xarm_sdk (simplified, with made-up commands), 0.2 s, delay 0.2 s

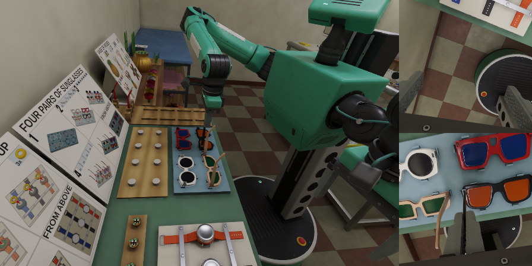R 447 -29 126, 0 -1 -100, -18 -98 1, 3. L 367 447 223, 0 0 -100, 0 -100 0, 110. Base. Camera 710 563 524, -31 -77 -57, -95 30 11
right.set_servo_cartesian([447.1, -29.2, 126.3, 179.7, 0.0, -10.4])
right.set_gripper_position(23)
left.set_servo_cartesian([367.3, 446.6, 222.6, 179.9, 0.1, 0.0])
left.set_gripper_position(850)
base.move(0.0, 0.0, 0.0)

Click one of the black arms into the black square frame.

right.set_servo_cartesian([446.5, -29.1, 109.4, 179.7, 0.0, -10.4])
right.set_gripper_position(0)
left.set_servo_cartesian([366.8, 446.6, 222.8, 179.9, 0.1, 0.0])
